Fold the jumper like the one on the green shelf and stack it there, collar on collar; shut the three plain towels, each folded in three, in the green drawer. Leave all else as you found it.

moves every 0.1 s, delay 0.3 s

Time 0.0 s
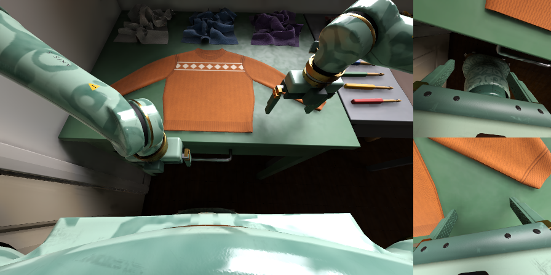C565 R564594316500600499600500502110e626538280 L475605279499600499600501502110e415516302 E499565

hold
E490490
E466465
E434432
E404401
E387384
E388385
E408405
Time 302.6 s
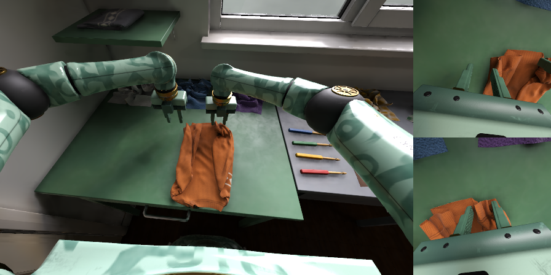C555 R516622356499600499600501503039e566552306 L471611349500600500600500494037e414544307 E503555

R501476496
R501482490500499500500
R503486482499498500500
R504487474
R506489468500498500500
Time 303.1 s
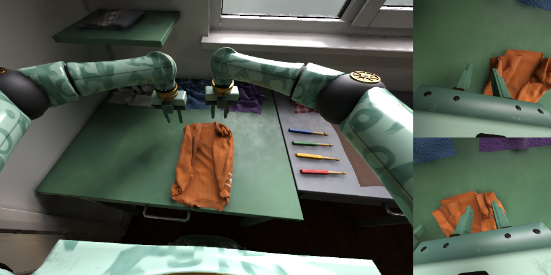C554 R516609354500600501600500504039e570545306 L471611349500600500600500494037e414544307 E503555

R507491464500498500500
R507494462499498500500
R506496463
R505498466499498500500
R505499468
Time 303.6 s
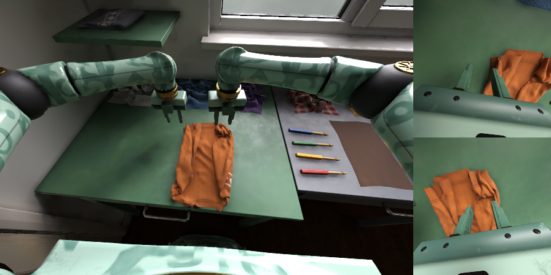C554 R519604339500600501600500507039e581541305 L471611349500600500600500494037e414544307 E503555

R505500469499499500500
R505500468499499500500
R505500468499498499500
R504500469
R503500475500499500500
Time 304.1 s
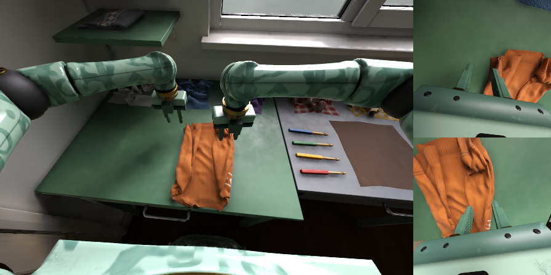C555 R522603320500600501600500510039e592537302 L471611349500600500600500494037e414544307 E503555

R503500482
R502500490
hold
R500500500499500500500
hold
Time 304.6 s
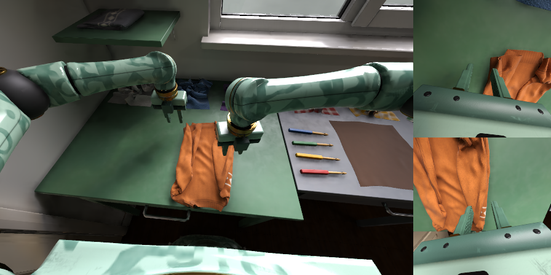C554 R524603309500600501599500512039e595536301 L471611349500600500600500494037e414544307 E503555

hold
R494499496 L501499499
R487499492500500501504 L502499499
R480500488500500502500 L504499499
R475501486500500503505 L505499499
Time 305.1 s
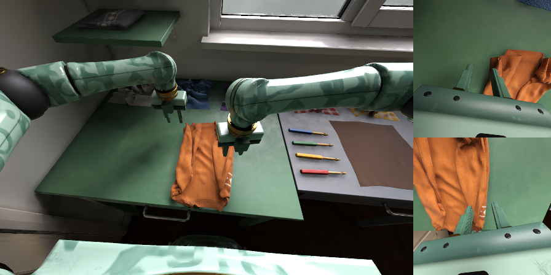C554 R524604309500600500599500512039e595536301 L471611349500600500600500494037e414544307 E503555

R472502485500500504500 L506499499
R472503486501500504503 L506499499
R472503487501500503500e478508506 L506499499
R472504487500499503500 L506499499
R472504488500499503500 L506500499
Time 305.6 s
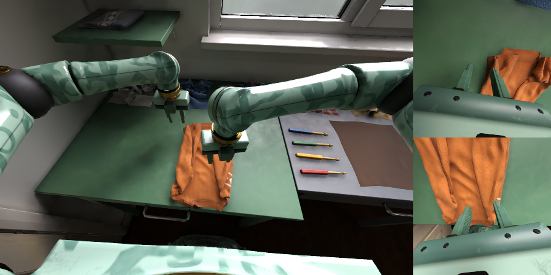C554 R511604302495600500599504511049e587537304 L474611349500600500600500494037e415544308 E503555

R472505489500499503505 L507500499
R473506490500499503500 L507501499
R472508490500499503500 L507502499
R472509491501499503500 L507503499
R473509492501498502504 L507503498
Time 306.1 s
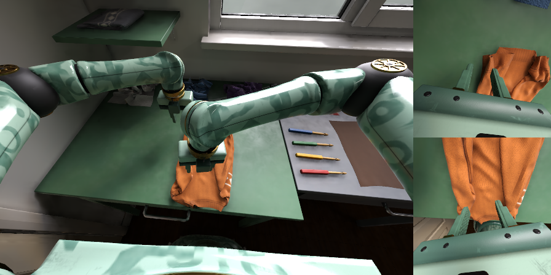C554 R496607296491600500599509513054e574540306 L477611349500600500600500494037e418544309 E503555

R478508494500498502500 L506502498
R484506495500499502500 L504502499
R492503497
hold
R500499500
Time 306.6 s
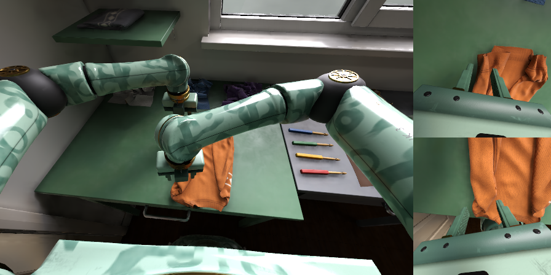C554 R483612292487599500598513515058e561545307 L480613349500600500600500494037e421545309 E503555

hold
R500500500
R501502500500501498500 L501502500
R502505501500503496503 L501504500
R503508502500504493500e489501499 L501507500
R503511502499504491504 L502510500
R502513501499503493500 L502511499
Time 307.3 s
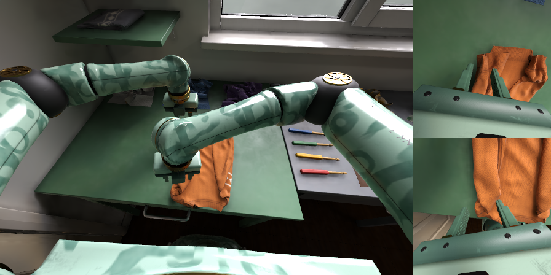C554 R482613292487599501598512515058e559546307 L481613349500600500600500494037e421546310 E503555

R501512500500502496500 L501509500
R501512499 L500509500
R500512499 L500509499
R500510500500500500500 L500507499
R500507500 L500505500
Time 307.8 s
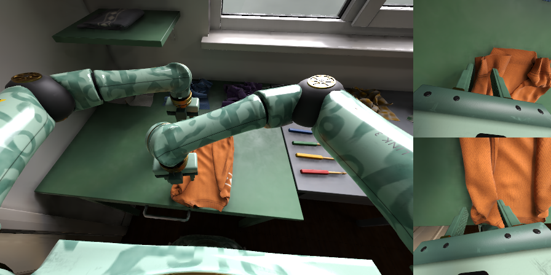C555 R483619293499600500600501509062e553547306 L481618349500600500600500494037e423549310 E503555

hold
hold
hold
R501500500500500500490 L500499499500500500494
R502500500500500500480 L501500499500500500488
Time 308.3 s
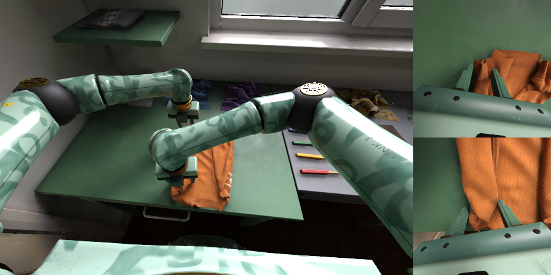C554 R483623293500600500600500509062e552550305 L481622349500600500600500494037e423551309 E503555

R503499499
R503499499500500500490 L502499500500500500496
L502499500
R502500499500500500490 L502499499500500499496
R503500499
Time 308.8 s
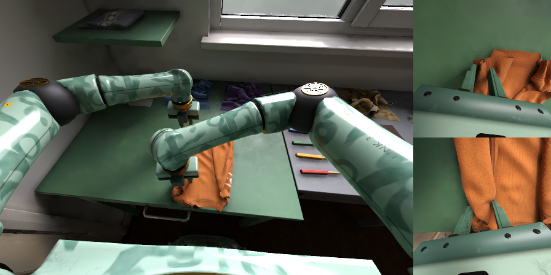C555 R484623293500600500600500509042e553550305 L482622349500600500600500494025e423551309 E503555

R503500499500500500490 L501499499500500500495
R502499500 L501500500
R502499500500500500494 L502500500500500500494
R502500500500500500494 L502500499500500500494
R502500499 L502499499500500500495
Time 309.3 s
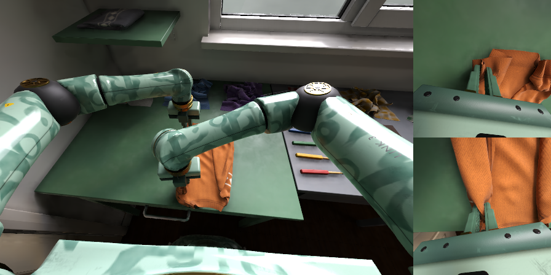C554 R485623293500600500600500509012e554550306 L482622349501600500600499494012e424551309 E503555

hold
R501499499
R501500499500500500490
R500500500
hold
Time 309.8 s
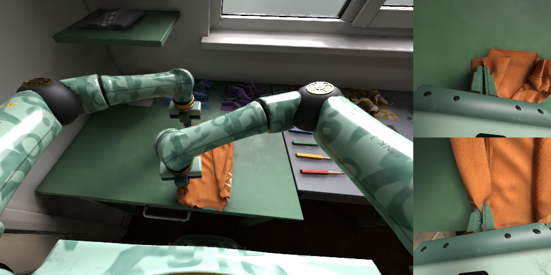C554 R486623293499600500600501509005e555550306 L483622349500600500600500494002e424551310 E503555

R500499499
hold
hold
hold
R500498500500501501500 L500496499
R501495499500501502500 L501492499
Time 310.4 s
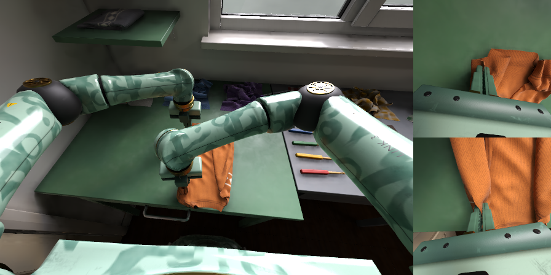C554 R486623293499600500600501509004e556550306 L483622349500600500600500494002e424551310 E503555

R502493499500502503500 L503489500
R503492499501502504500 L505488500500500501500
R504492499501502504500 L506489499
R504494499500502504500 L507491499
R505496499500502505500 L508494499500501500500
R507498498500503506500 L510496499500503500500
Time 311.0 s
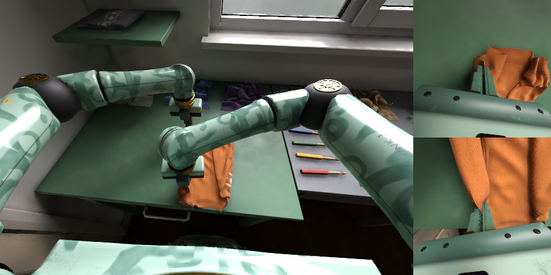C555 R487621293495600501600505506004e559549306 L484618349500600500600500494002e425549310 E503555

R509498498500503506500 L513497498500504500500
R509499499500502506500 L514497498500503500500
R509499499500502506500 L513498499500503500500
R509499499500503506500 L512499499500504500500
R508500499499503505500 L512502498500504500500
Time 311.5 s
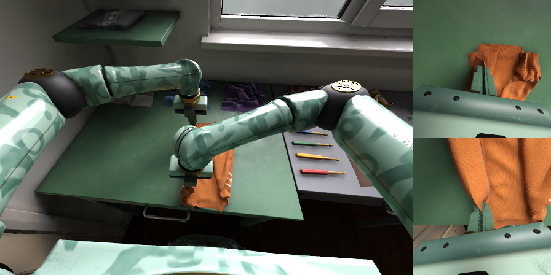C555 R490619292486599501599514502004e568550306 L489615348500600500600500491002e429547311 E503555

R507502499499502505500 L510504499501503500500
R507503499500502505500 L509507499501503500500
R507503499500503505500 L509509499500503500500
R506503499500502504500 L508509499500503500500
R504502500500501503500 L505506499
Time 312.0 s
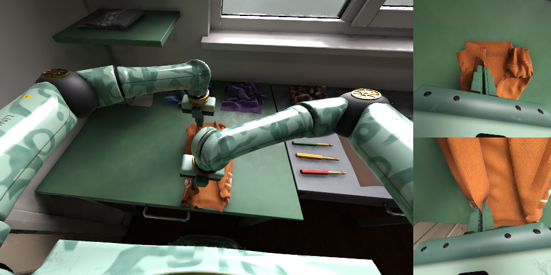C554 R494619292476597501597524497004e578554304 L496616348499600500599501485002e435548312 E503555

R501501500500501502500 L502503500
hold
R500500499
L500499499
L500499499500501500500
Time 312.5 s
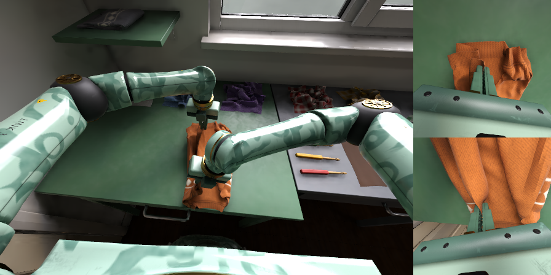C554 R497621292470595502595531494004e585557302 L499620348499600500598501481002e439551312 E503555

R499500500 L500500499500501501500
R499501500 L501502499500500503500
R498502500 L503503499500500505500
R498502500 L504504499500500507500
R498502499 L504504499501500508500
R498503499 L503504499501500508500
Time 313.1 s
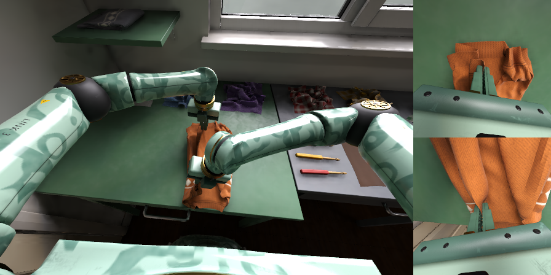C554 R497621292469595502595531494004e585557301 L500620348496600500598503480002e440551312 E503555

R498503499500499501500 L502503499501500506500
L502502499501501504500
R499500500
L500500500500500501500
hold
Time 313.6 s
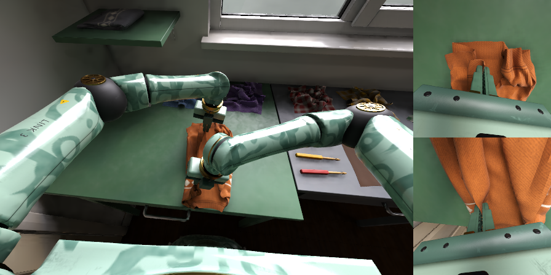C554 R496623292469595502595531495004e583559301 L501623348484599501597516481002e449550312 E503555

hold
hold
R500499499500500500511 L502499499500500500510
R501497499500500499527 L503498499500500500520
R502496499 L503498499
R502497499500501500500 L503498499
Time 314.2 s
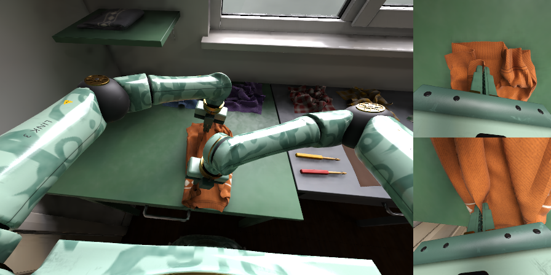C554 R495623292469595502595531495004e583559301 L501623348483598501597517480002e451551312 E503555

L502498499500499500500
R500499500
hold
hold
hold
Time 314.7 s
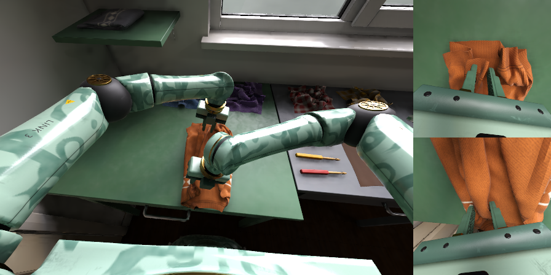C554 R496622292469595502595531494031e584558302 L503622347483598501597517481022e452550311 E503555

R501493499 L506498500500500499500
R503485499500499500503 L510495500500501497500
R508479500501495498500 L509490499500501496500
R513476499502492496500 L504484500500500496500
R519476500503489495500 L499478500500500496500
R525478500503486494500 L495475500500500496503
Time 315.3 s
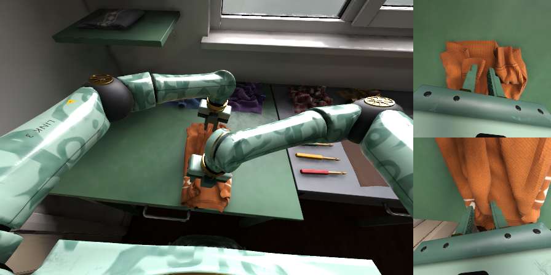C555 R497617292470595501595531496034e584556302 L505621347485599501597514480022e453550311 E503555

R528483500503486494500 L492480500500500497500
R529489501503486495500e521489493 L490487500499500497500
R530493500502486496500e524494490 L489492500499500497500
R529495500502486496500e524496489 L487496500500500498500
R529497500502486496500 L485498500500500499500
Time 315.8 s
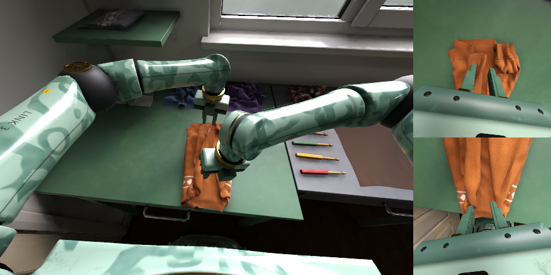C554 R509607292478598501596522519034e591543302 L504611348492600501598508480025e447545313 E503555

R530498500502486497503 L482499501500500499500
R531498500502486497500 L480499501500500498500
R532497500502486497500 L478498501
R532498499502486497500 L477498501499500499500
R534498499503487497500 L475498501499500499500
